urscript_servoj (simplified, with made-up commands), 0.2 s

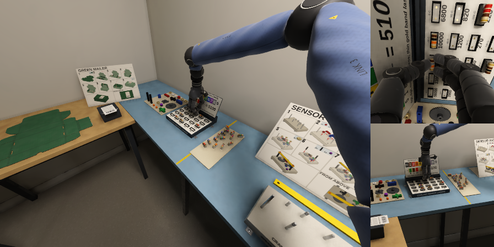R joints 116 4 -123 77 -67 29 21, 885 54 69, 3 -4 -100, -76 64 -5, 3, tips 0 -13 176, 15 11 178, -15 12 178. Torso joints 533. Camera 142 12 540, 77 13 -62, 16 -99 0
servoj([2.0231, 0.0738, -2.1474, 1.3375, -1.1780, 0.5126, 0.3656])
rq_move(250)
set_thumb([0.000, -0.013, 0.176])
set_index([0.015, 0.011, 0.178])
set_middle([-0.015, 0.012, 0.178])
set_torso([0.533])

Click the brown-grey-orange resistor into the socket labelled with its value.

servoj([2.0194, 0.0733, -2.1440, 1.3351, -1.1812, 0.5112, 0.3814])
rq_move(255)
set_thumb([0.000, 0.009, 0.165])
set_index([0.015, -0.008, 0.169])
set_middle([-0.015, -0.005, 0.169])
